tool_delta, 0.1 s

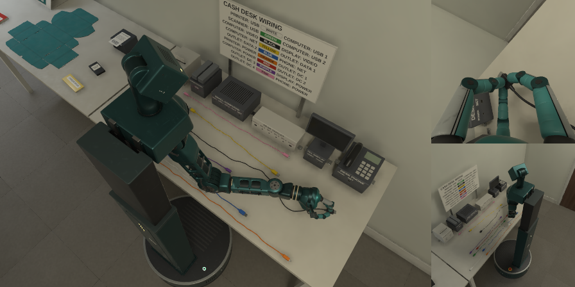R 430 1203 431, 81 54 -24, -51 84 20, 10, tips 0 -5 145, 15 9 151, -15 9 151. Base. Camera 1292, -2 85 53, 100 3 0

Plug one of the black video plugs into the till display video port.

R490505493501494496490t500500500i482490489m518489489 B500500500
